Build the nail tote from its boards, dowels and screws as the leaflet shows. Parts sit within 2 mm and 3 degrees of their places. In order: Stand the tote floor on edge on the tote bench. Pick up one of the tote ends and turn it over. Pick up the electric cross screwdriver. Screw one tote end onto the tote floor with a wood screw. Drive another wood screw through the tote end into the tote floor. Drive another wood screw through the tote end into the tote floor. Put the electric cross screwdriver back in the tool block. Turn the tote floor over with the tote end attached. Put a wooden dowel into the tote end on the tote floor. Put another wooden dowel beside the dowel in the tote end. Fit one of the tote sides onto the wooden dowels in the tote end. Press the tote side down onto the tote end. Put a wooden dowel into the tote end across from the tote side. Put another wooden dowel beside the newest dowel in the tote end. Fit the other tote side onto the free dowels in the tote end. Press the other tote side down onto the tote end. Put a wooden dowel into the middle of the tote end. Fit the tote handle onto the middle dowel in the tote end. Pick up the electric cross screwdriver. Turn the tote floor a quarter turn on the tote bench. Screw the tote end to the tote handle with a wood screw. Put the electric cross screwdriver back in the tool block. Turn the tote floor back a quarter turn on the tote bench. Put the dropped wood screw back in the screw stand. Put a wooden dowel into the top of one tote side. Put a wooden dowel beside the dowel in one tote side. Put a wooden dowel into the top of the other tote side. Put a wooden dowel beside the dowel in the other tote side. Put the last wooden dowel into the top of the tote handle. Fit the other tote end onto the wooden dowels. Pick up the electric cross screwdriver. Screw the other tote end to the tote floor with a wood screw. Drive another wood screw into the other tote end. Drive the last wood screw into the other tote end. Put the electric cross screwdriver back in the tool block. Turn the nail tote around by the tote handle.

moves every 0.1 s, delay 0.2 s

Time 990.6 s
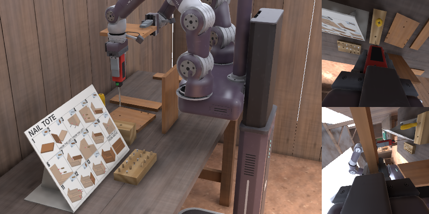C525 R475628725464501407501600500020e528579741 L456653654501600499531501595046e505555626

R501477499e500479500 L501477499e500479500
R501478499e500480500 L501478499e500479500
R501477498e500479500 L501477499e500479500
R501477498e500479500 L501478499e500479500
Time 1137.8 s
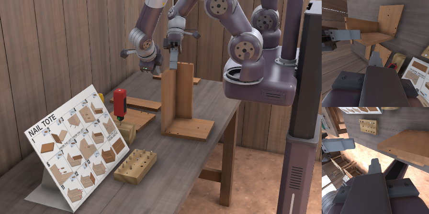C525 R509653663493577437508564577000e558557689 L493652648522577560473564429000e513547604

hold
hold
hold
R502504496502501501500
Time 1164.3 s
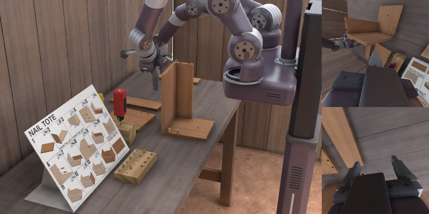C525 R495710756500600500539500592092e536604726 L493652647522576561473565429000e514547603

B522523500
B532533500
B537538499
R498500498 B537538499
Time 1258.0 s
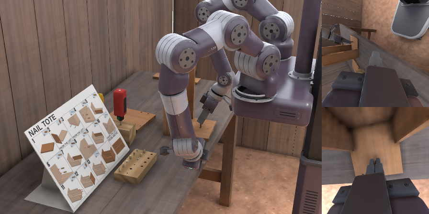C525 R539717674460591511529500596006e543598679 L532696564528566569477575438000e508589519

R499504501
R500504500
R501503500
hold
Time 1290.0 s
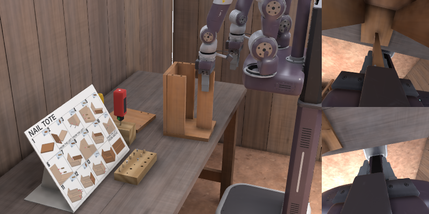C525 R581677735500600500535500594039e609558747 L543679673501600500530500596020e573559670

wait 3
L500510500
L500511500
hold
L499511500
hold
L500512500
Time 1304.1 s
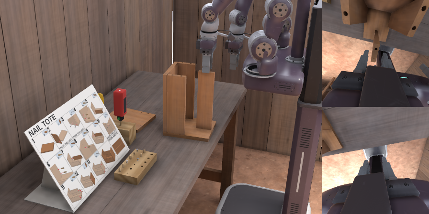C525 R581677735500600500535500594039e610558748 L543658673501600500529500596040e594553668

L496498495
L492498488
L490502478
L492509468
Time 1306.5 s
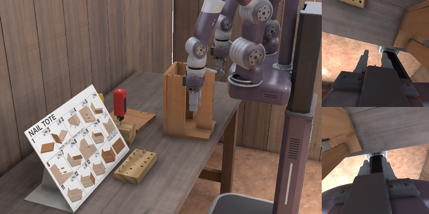C525 R558677707500600500535500594039e587558720 L525677619501600500529500596040e555558633

B511533500
B507519500
hold
hold
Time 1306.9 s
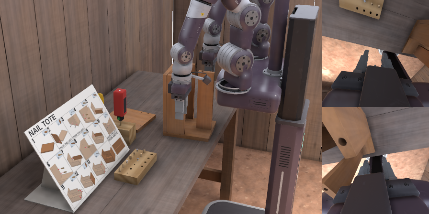C525 R547677695500600501535499594039e577558708 L515677606502600500529499596040e545558621

hold
hold
hold
hold
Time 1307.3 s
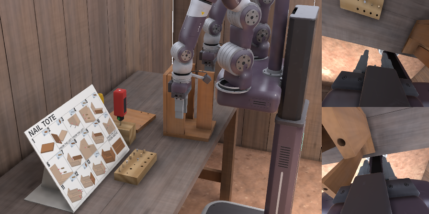C525 R549677696500600500535500594039e577558708 L516677608501600500529500596040e545558621

hold
hold
L496498506500500500504
L489497511500500500512e492499502
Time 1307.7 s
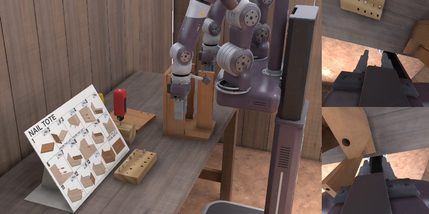C525 R548677695500600500535500594039e577558708 L515677607501600500529500596040e545558620

L477496520e486498506
Re501501500 L468494527500500500507
L461492533
L458491537501501501506
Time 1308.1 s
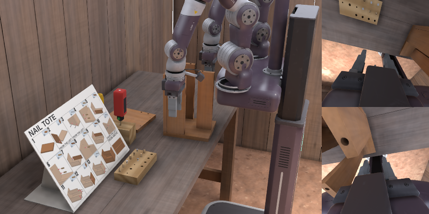C525 R548677695500600500535500594039e576557708 L506676614502600499529500596059e540558623

L456490538
L455491538501500501504
L454491538501500501500
L454491538501501501500
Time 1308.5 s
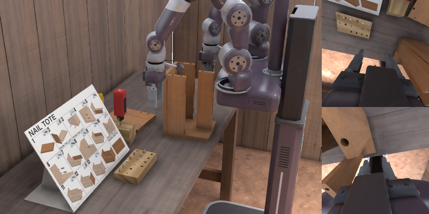C525 R548677695500600500535500594039e577558708 L488672628502600499530501596069e531561629

L455491538
L457491537
L460491535
L464493531501501501500
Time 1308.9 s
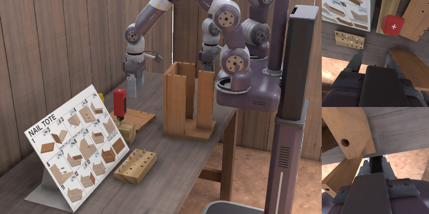C525 R548677695500600500535500594039e577558708 L469669643502600499530501595069e520566636

L473495524
L483496515
L493497507
hold
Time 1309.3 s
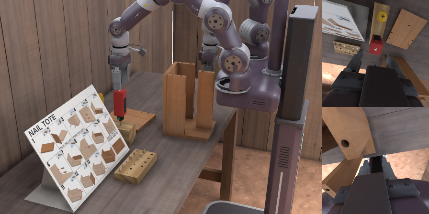C525 R548677696500600500535500594039e577558708 L457667653501600499531501595069e513571640

hold
hold
L500505499501500501500
L500513498
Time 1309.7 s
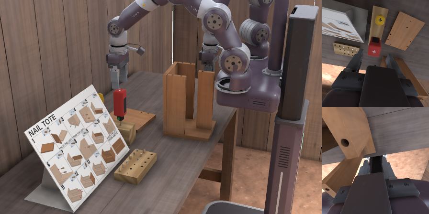C525 R548677695500600500535500594039e577558708 L456667654501600499531500595069e513571641

L501524498501501502500
L501532498
L501537499
L501537500
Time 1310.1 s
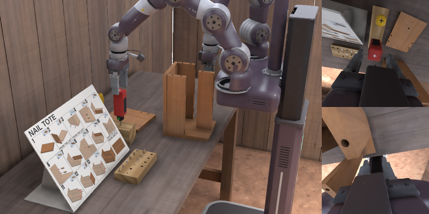C525 R548677695500600500535500594039e577558708 L456676653499600501532500595069e510575641

L501532501
L501524501
L501515500
L501508500
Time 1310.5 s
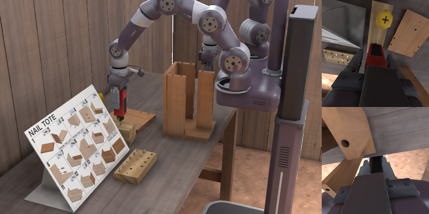C525 R548677695500600500535500594039e577558708 L456690653499600501532500595069e504582642

hold
hold
hold
hold
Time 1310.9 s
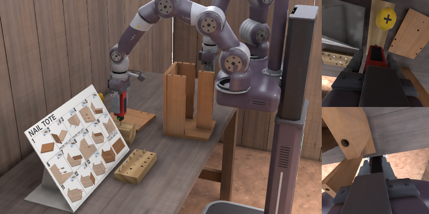C525 R548677695500600500535500594039e577558708 L456692653499600501532500595069e503584642

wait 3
L501499500500500500460
L501499500500500500460
L501499500500500500460
L502498500500500500490
L502498500500500500490
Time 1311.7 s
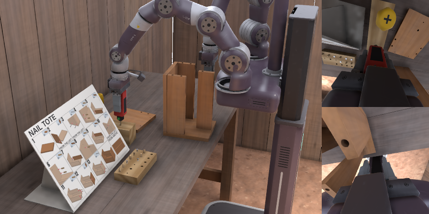C525 R548677695500600500535500594039e577558708 L456692653499600501532500595046e503584642

L501499500500500500490
hold
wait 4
L502490500
L502479499
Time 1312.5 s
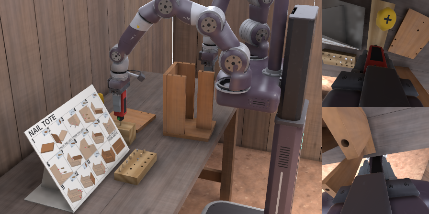C525 R548677695500600500535500594039e577558708 L456692653499600501532500595046e503584642

L503463498
L504452495
L508453486
L513465474
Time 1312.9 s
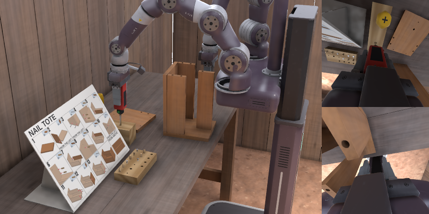C525 R548677695500600500535500594039e577558708 L456680652499600502532499595046e509576640

L518483460
L521496449
L522504443499501500500
L522505442
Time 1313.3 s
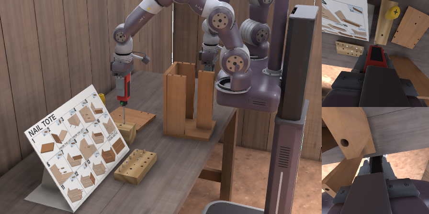C525 R548677695500600500535500594039e577558708 L463671637499600502532499595046e517568632

L521505442498501499500
L520505444498502499500
L517507449
L515509457
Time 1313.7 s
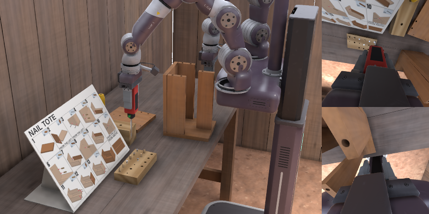C525 R548677695500600500535500594039e577558708 L472674614499600501534499594046e521566621

L510512471499501500500
L506514485
L502512495
L501507499499500500500
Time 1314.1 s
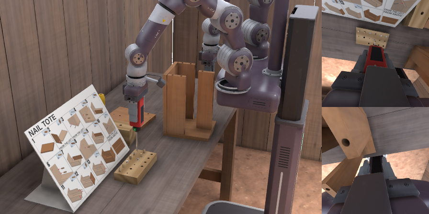C525 R548677695500600500535500594039e577558708 L476679601499600501535499594046e520568615

L501503501
L501500501
hold
hold
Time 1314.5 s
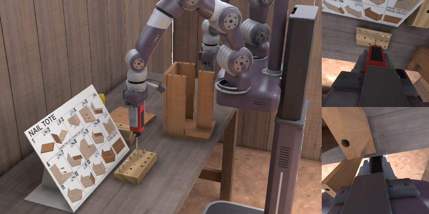C525 R548677695500600500535500594039e577558708 L476682600500600500535500593046e519570614

L502500501
L503503502
L502504502
L501504501500500501500
L501504501
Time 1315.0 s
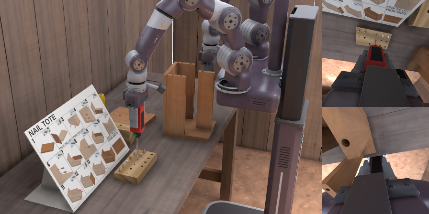C525 R548677695500600500535500594039e577558708 L477683601500600500535500594046e518571614

L502505501
hold
hold
hold
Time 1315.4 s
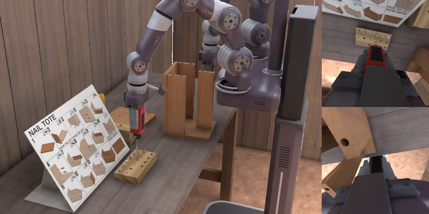C525 R548677695500600500535500594039e577558708 L477684601498600500535501594046e517571614

hold
hold
L502502501
L502500500
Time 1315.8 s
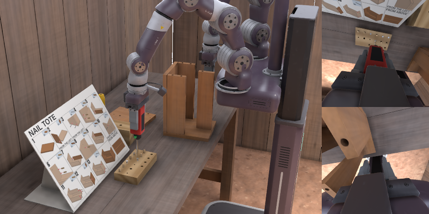C525 R548677695500600500535500594039e577558708 L477684601499600500535500594046e517571614

L501496500
L500491500
L500486501
L502482501
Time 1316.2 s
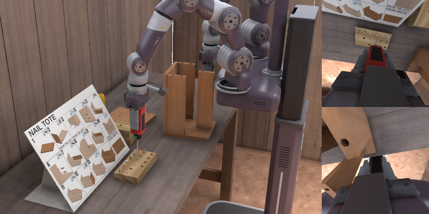C525 R548677695500600500535500594039e577558708 L477684601499600500535500594046e518570614

L502478501
L502473501
L501470501
L501471501
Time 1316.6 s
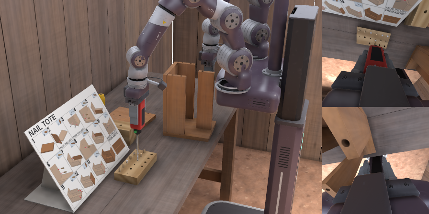C525 R548677695500600500535500594039e577558708 L477677601499600500535500594046e523566616

L501481501
L501492501
hold
hold
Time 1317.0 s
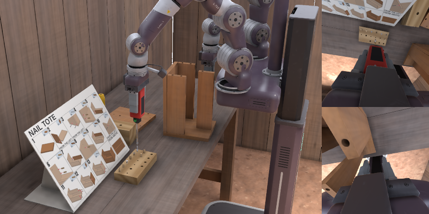C525 R548677695500600500535500594039e577558708 L477668601499600500535500594046e527563617

hold
hold
B496501500
B484503502
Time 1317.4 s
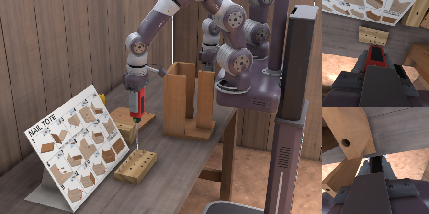C525 R548677695500600500535500594039e577558708 L477668601499600500535500594046e527563617

B469506503
B461507504
B466506503
B480503502
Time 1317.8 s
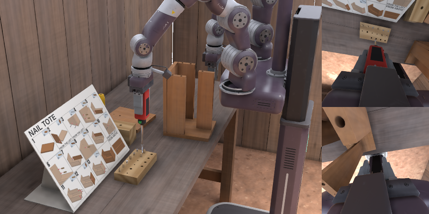C525 R557677690500600500534500594039e586557702 L486668595499600500535500594046e537563611

L495500504
hold
hold
hold
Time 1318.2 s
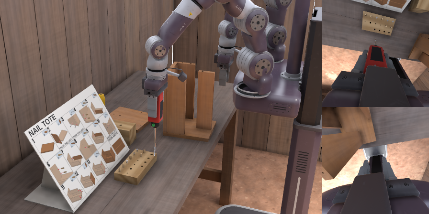C525 R561677687500600500534500594039e590558700 L491668592499600500534500594046e540563608

hold
hold
hold
hold
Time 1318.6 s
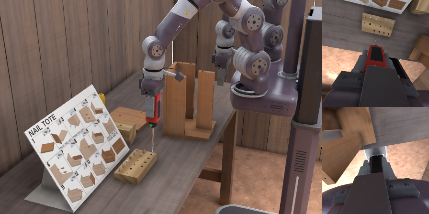C525 R561677687500600500534500594039e590558700 L491668591499600500534500594046e541563608

hold
hold
R498497506
R492494514
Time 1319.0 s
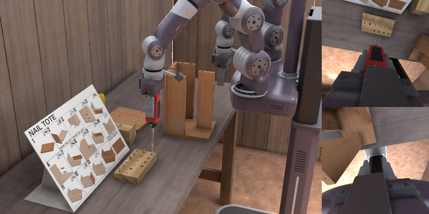C525 R561677687500600500534500594039e590558700 L491668592499600500534500594046e541563608

R483490527
R477487537
R472484544
R469482547
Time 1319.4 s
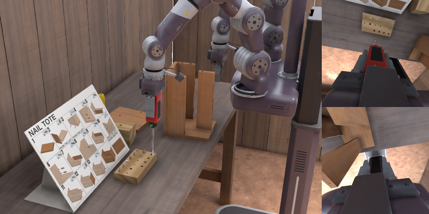C525 R554674696500600499534501594039e590557704 L491668592499600500534500594046e541563608

R469482548
R469483547502499501500
R469485541503495504500
R469487533504490506500
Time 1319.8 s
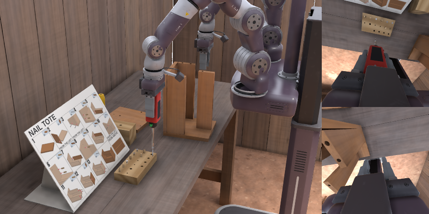C525 R541667715500600499533501594039e586556711 L491668592499600500534500594046e541563608

R469491521505484509500
R469494512506479512500
R469494508507476514500
R470492506508476514500
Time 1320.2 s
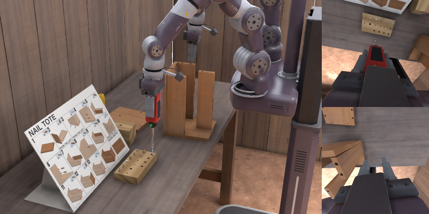C525 R527663724488599503513499599039e583557714 L491668592499600500534500594046e541563608

R470491506509476514500
R470490506510476513503
R470489505512477513500
R471487505513477513500
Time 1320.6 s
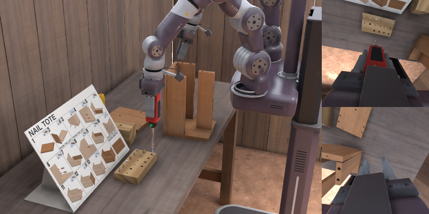C525 R514660726468594506480487597042e583558714 L491668592499600500534500594046e541563608

R472485504514477513500
R473484505514478513500
R474483504515479512500
R475481505517480512500
